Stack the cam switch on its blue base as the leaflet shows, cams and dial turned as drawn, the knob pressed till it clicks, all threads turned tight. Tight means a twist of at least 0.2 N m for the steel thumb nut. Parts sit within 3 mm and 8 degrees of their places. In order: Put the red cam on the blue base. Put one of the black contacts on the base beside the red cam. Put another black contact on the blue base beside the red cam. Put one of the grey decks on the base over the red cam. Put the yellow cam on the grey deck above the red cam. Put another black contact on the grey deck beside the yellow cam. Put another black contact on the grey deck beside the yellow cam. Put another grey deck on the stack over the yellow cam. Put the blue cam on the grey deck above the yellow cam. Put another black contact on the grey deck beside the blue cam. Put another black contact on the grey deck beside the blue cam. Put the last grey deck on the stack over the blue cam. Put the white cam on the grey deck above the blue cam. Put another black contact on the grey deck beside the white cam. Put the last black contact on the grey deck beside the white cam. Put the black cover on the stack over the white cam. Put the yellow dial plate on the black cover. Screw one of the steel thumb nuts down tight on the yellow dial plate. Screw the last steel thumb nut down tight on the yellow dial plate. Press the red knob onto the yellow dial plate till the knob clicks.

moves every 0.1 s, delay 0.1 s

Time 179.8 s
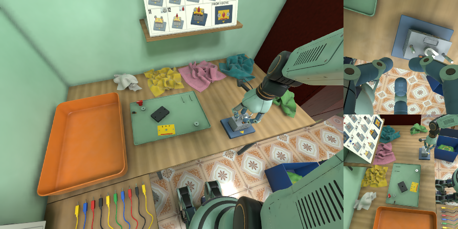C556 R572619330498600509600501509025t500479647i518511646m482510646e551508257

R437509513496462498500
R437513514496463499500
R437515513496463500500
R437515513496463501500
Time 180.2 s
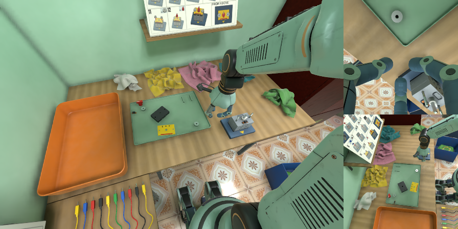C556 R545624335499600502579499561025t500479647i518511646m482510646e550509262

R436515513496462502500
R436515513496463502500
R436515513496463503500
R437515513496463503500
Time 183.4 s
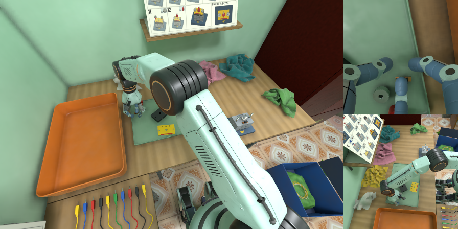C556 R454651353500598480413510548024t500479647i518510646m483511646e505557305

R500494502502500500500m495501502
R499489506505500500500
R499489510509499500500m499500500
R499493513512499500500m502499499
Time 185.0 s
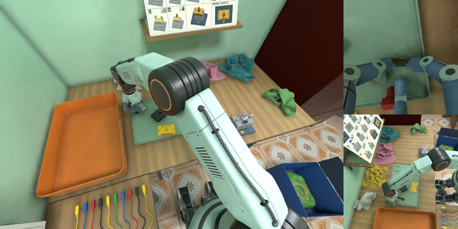C556 R453653362500600500412500548025t500479647i517510646m482510647e504554303

hold
Rt500506500i496498501m505497500
hold
Rt500506500i496497500m505497500
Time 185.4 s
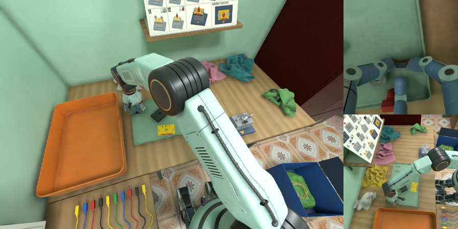C556 R453654362500600500412500548020t500482647i516510647m484509647e504554303

Rt500501499i499499499m505497499
Rm505497500
Rm505497500
Rm505498500
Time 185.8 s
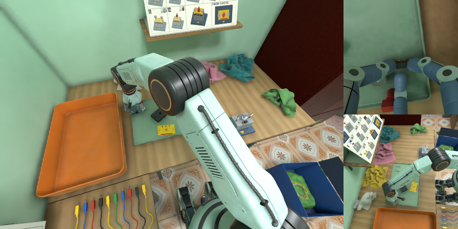C556 R453654362500600500412500548014t500484646i516510647m490506647e504554303

Rm505497499
Ri498498499m502499499
Rt500501500i497498499m501499499
hold
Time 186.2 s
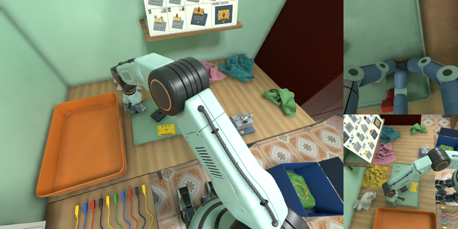C556 R453654362500600500412500548011t500484646i516510647m494503646e504554303

hold
Ri498498499m499501500
R500499500t500498500i500499499m494504501
Rt500495500i503501499m489507501
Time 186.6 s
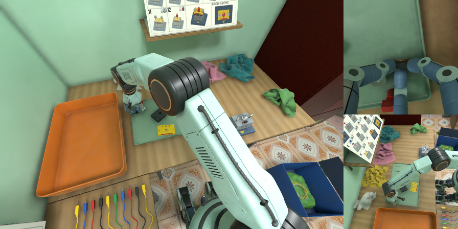C556 R453654362500600500412500548011t500484647i515510647m494503646e504554303

Rt500495500i504501500m488507501
hold
hold
hold
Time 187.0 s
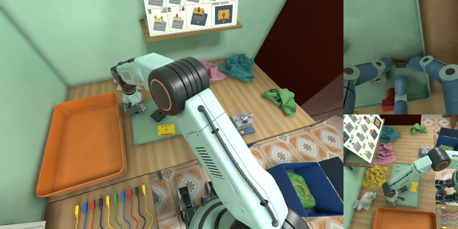C556 R453653362500600500412500548026t500479647i518510647m482511647e504554303

hold
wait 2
Rt500505500i495497500m505497500
hold
Rt500505500i495497500m505497500
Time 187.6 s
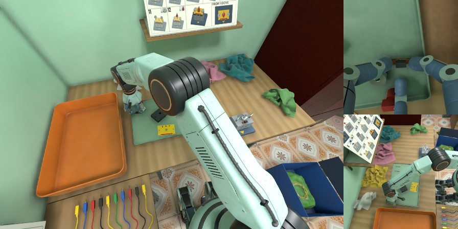C556 R453653362500600500412500548025t500480647i518510647m482511647e504554303

Rt500505500i495497500m505497500
Rt500503500i497498500m505497500
Rt500500499i499500499m505497499
Rm506497499
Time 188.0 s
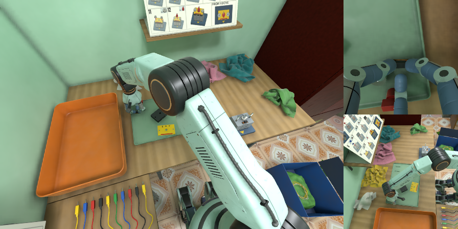C556 R453653362500600500412500548014t500484647i513508648m488507647e504554303

Rm505497499
Rm504497500
Ri499498499m501499499
Rt500502500i498498499
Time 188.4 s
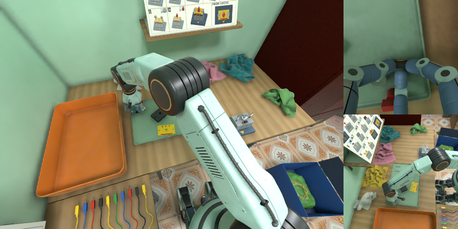C556 R453653362500600500412500548010t500483646i513508647m494504646e504554303

Ri497498499m500500499
Rt500502499
Ri498498499
hold
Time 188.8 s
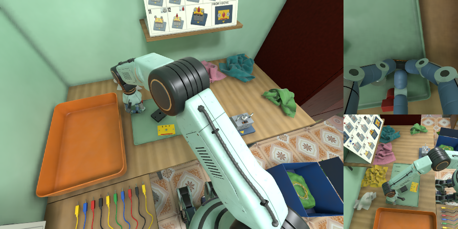C556 R453653362500600500412500548009t500484647i512508647m495503645e504554303

hold
R500491500t500502499i498497499m501499500
R502481500t500503499
R511477499499499500500m502499499
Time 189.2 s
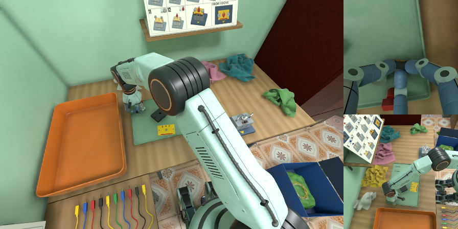C556 R453652362500600500412500548008t500484646i512508647m495503645e505553302

R524479498
R542483498498498500500i497497498
R557487496497497499500
R563489495497496499500
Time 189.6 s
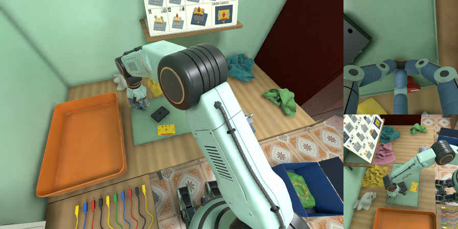C556 R463643361500600499411501546007t500484646i512508647m496502645e512544300

R563490495497496499500
R564490495496496499500
R564490496496497498500
R564490496497497498500
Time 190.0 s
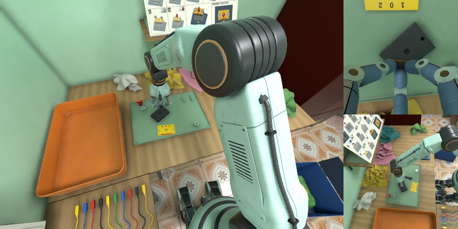C556 R491639358501600495409503541007t500484646i512508646m496502645e527532297

R564490496497496499500
R563490495496496499500i498496499
R565490496496497498500
R563490496497497498500
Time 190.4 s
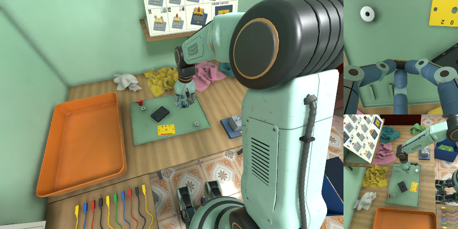C556 R520634356502599490407506536007t500484646i512508646m496502645e539525292

R563490496497496499500
R564490496497496499500
R565490496497496499500
R564490496497496499500
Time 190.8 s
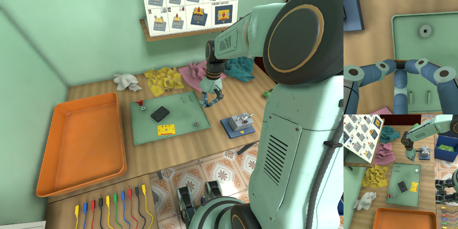C556 R548630354504599486405508530007t500484646i512508647m496502645e548522290

R562491496497497499500
R557495495497497498500
R549500494497497498500
R533508492
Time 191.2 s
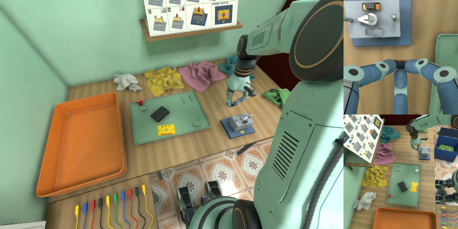C556 R575626351505598482404510525007t500484646i512508647m496502645e557522289

R516515491
R505512495
hold
hold
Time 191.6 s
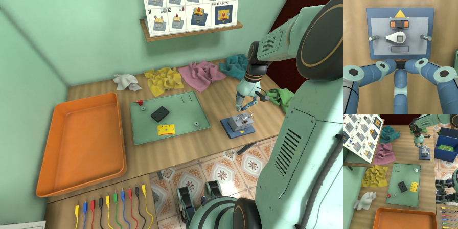C556 R584631348506598480403511524007t500484646i512508647m496502645e560523290

hold
R501504493500498500500
R502508488500497501500
R502509489
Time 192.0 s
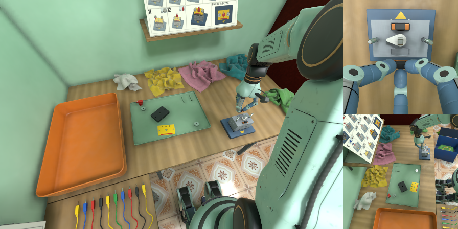C556 R584632346507598480403511522007t500484646i512508647m496502645e560523290

R502509495500499500500
R501508498
R500506499
R500504500
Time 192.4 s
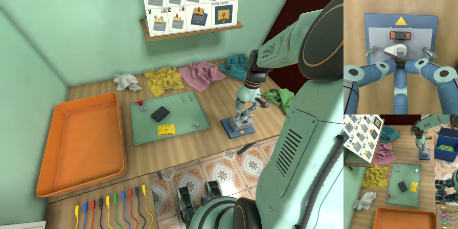C556 R585636344507598481403511520007t500484646i512508647m496502645e560523290

hold
R500500500
hold
Rt500502499i498497499
Rt500501500i499499500
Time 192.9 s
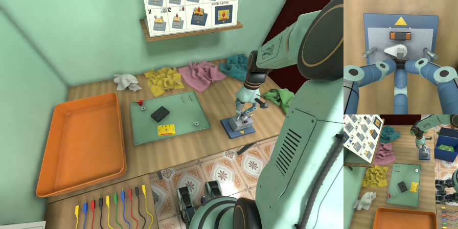C556 R585636344507598481403511520007t500484646i512508647m496502645e560523290

Rt500499500i501501500m499501500
Rt500497500i503502500m497502500
Rt500495500i505502500m495503501
Rt500494500i505502500m488507501
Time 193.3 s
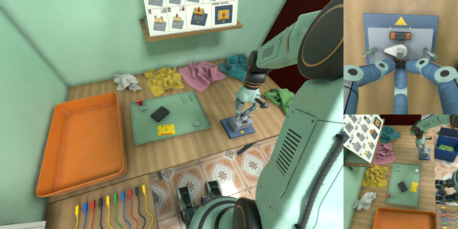C556 R585636344507598481403511520010t500483647i513509647m495503645e560523290

Rt500498500
Rm492505501
R500498501
R499490503m498501501
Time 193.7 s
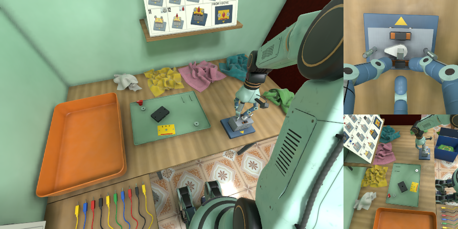C556 R585636344507598481403511520024t500478647i518511647m485509646e560523290

R498481507
R497478510
R497480510m499500500
R498488506
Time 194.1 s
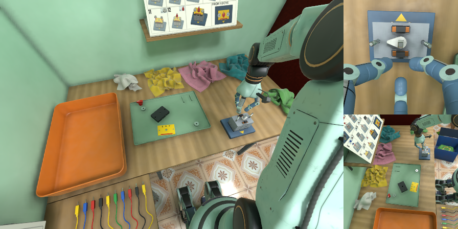C556 R584629347507598481403511520025t500479647i518511647m483510646e560522289

R499496502
hold
hold
R491502501501497501500t500494500i505503499m495503500
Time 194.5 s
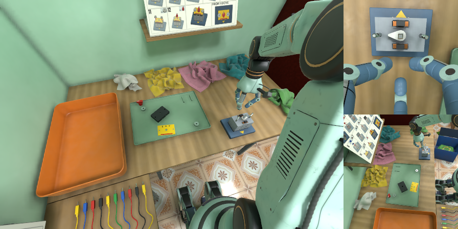C556 R584626349507598481403511520026t500479647i518511647m482510646e559522289

R479504502501493502500t500482500i515509499m484509500
R465507503501490503500t500475500i522513500m477513500
R455509504502487503500i518510500
R446511505503484504500
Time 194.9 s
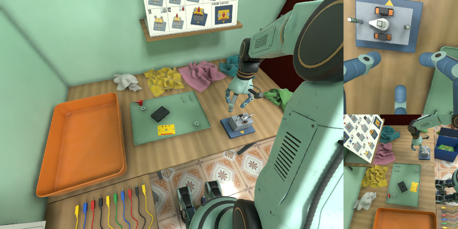C556 R572628350506598483401507509065t500458647i534520647m465520647e556521288

R443511505503482504500
R441511504502482504500
R440511505502482504500
R442512505503482504500
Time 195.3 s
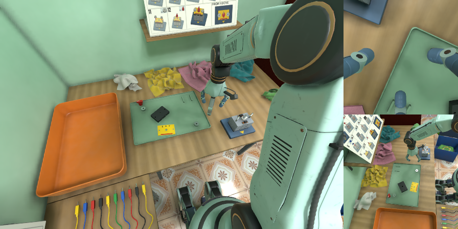C556 R547633352505599488402503482079t500453647i541524646m459523646e549521289

R442512505503482504500
R441511505503482504500
R440512505503482504500
R440512506503482503500
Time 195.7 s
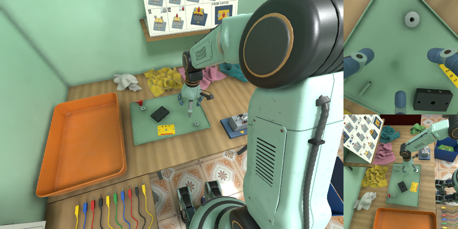C556 R521638355503600493410500456079t500452647i541524646m458524646e540524291

R442512506503482503500
R445511505503483503500
R451510504503485502500
R463507503503489502500
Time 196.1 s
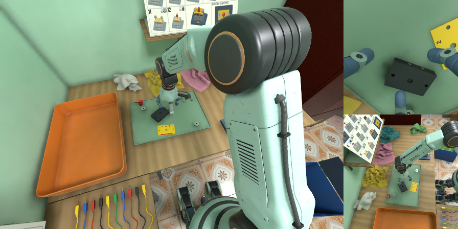C556 R496643357501600498425499434079t500452647i541524646m458524646e529530295

R475505503502492502500
R489502502
R497501500
R500500500
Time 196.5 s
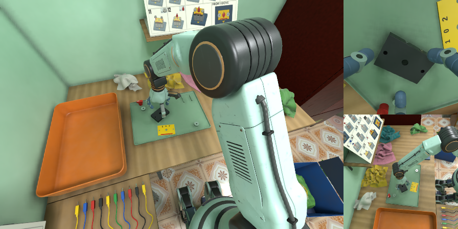C556 R487645358500600500432500427079t500452647i541524646m458524646e524534297

hold
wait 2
R501507500
R501513500
R500515501
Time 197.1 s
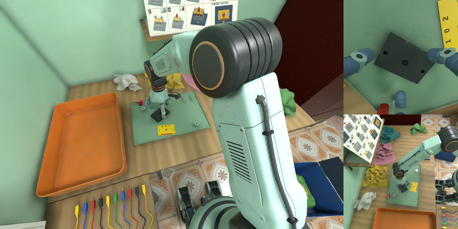C556 R487646358500600500432500427079t500452647i541524646m458524646e524534298

R500513501
R501512500
R501510499
R500506500
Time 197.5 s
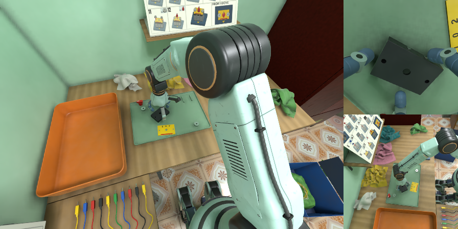C556 R487652358500600500432500427079t500452647i541524646m458524646e523537300

hold
R500500500
Rt500505500i496498500m504498500
hold
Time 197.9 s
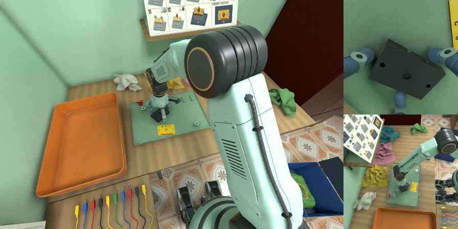C556 R487654358500600500432500427079t500453647i541524646m458524646e522538300

Rt500505500i496497500m504498500
Rt500505500i496497500m504498500
Rt500505500i496498500m504498500
Rt500505500i496498500m504498500
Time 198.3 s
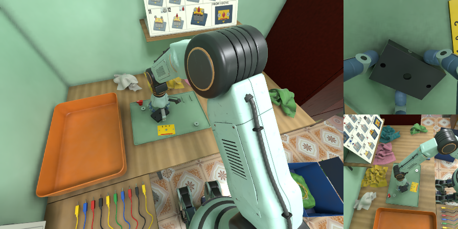C556 R487654358500600500432500427067t500459647i536521646m463521646e522538300

Rt500501500i499500500m501499500
Rt500504499i494497499m506497499
Rt500507498i490494498m510494498
Rt500509498i488493497m512493497
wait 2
R500492500m511495497
R501483500
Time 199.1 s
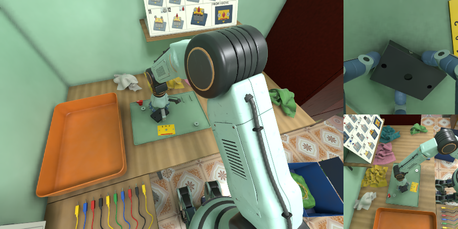C556 R487654358500600500432500427062t500462646i534520646m465520646e522538300

R508477499500501500500
R519476497500503500500
R535478494500506500500
R549481491500508500500
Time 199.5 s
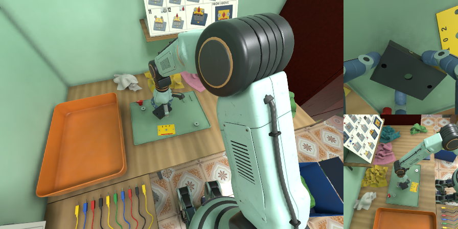C556 R493644357500600500429500429062t500462646i535519646m465520646e526532296

R555483490500509500500
R558483490500509499500
R558483490499510499500
R557483490499510499500
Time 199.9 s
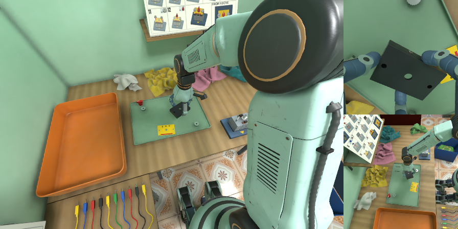C556 R517636353500600501420500439062t500462646i535519646m465520646e538522288

R557483490499509499500
R558483489499509499500
R559483489500510499500
R559483490500510499500
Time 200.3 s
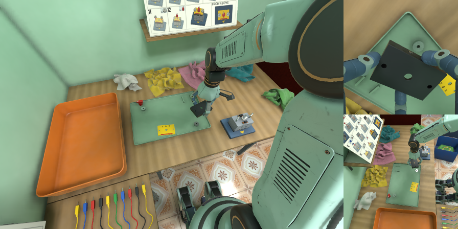C556 R543629348500600500412500452062t500462646i535519646m465520646e547516279

R558483491499510500500
R558484491499510500500
R554485491500509499500
R549486492500508499500
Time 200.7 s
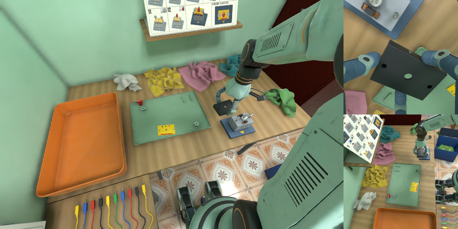C556 R568622344499600500406499465062t500462646i535519646m465520646e553513272

R536492494499505499500
R523498497499503499500
R511501499
R503501500500501499500
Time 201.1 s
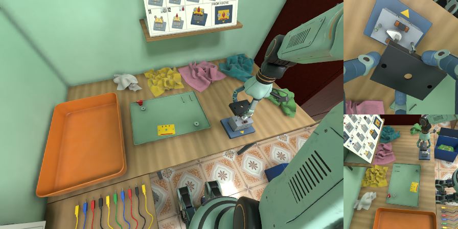C556 R582619341499600500404499472062t500462646i535519646m465520646e556512271

R500500500
hold
R501501499
R508505497
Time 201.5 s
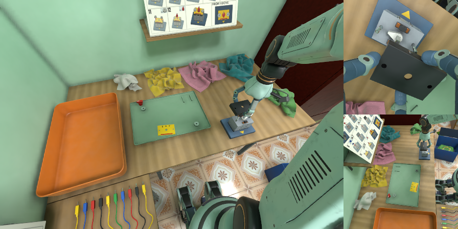C556 R582619341500600500404500473062t500462646i535519646m465520646e556512271

R515509495500500499500
R518511494i488495497m511495498
R517512494
R510511496
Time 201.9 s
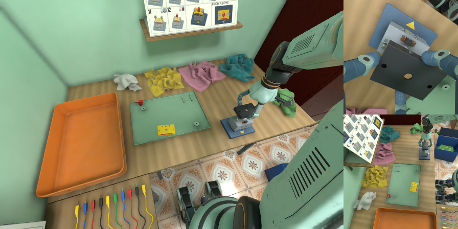C556 R588623339500600500404500473062t500462646i534520646m465520646e558513272

R504509499
R500508500
R500507500
hold
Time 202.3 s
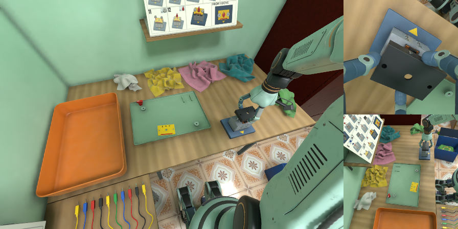C556 R590627338501600500404501473062t500462646i534520646m465520646e559514275

R500501500
hold
hold
R500507500
R500514500
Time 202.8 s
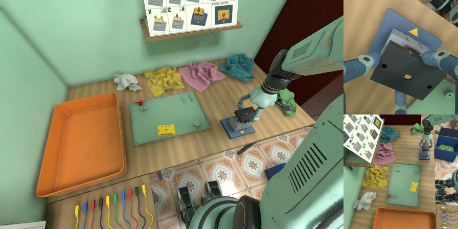C556 R590628338501600500404501473062t500462646i534520646m465520646e559514275

R500516500
R500514500
R500511500
R500508500
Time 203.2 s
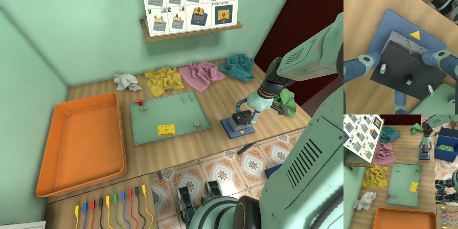C556 R590635338501600500404501473062t500462646i534520646m465520646e561516278

R500504500
hold
R500500500
hold
Rt500505499i491496498m509497498
Rt500502500i497499500m503499500
Rt500499500i501501500m499500500
Rt500497500i503502500m497501500
Rt500495500i504502500m496502500
